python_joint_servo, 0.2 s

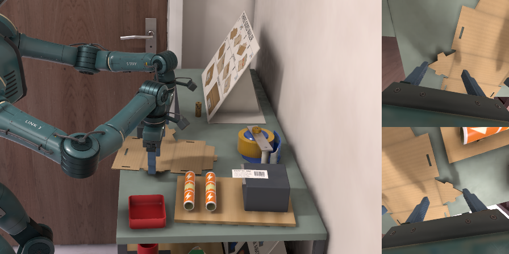R joints 70 34 -67 90 -106 99 67, 506 -158 41, 1 4 -100, -26 -96 -4, 82. L joints 71 8 -61 62 -117 102 31, 562 50 41, -1 -4 -100, -27 -96 4, 82. Torso joints 387. Base. Camera 309 -1665 904, 17 88 -45, 98 -18 3
right.servo_j([1.222, 0.586, -1.173, 1.574, -1.851, 1.728, 1.169])
right.gripper.move(0.082)
left.servo_j([1.247, 0.148, -1.070, 1.090, -2.043, 1.774, 0.534])
left.gripper.move(0.082)
torso.move(0.387)
base.move(0.000, 0.000, 0.000)

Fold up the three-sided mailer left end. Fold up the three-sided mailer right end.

right.servo_j([1.176, 0.638, -1.153, 1.602, -1.845, 1.664, 1.141])
left.servo_j([1.217, 0.178, -1.051, 1.085, -2.020, 1.738, 0.499])
